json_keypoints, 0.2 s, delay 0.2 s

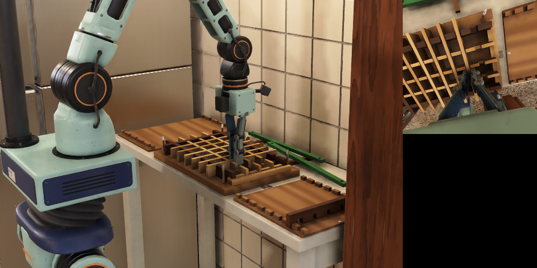R 426 -13 52, 0 0 -100, 1 -100 0, 7. Base. Camera -465 -1295 590, 50 81 -29, 85 -53 -3
{"arm": {"points": [425.2, -13.4, 171.7, 425.6, -0.1, 51.7, 425.9, -26.9, 51.7]}, "base": [0.0, 0.0, 0.000]}

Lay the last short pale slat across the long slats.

{"arm": {"points": [425.1, -13.4, 167.4, 425.6, -3.5, 47.4, 425.8, -23.5, 47.4]}}
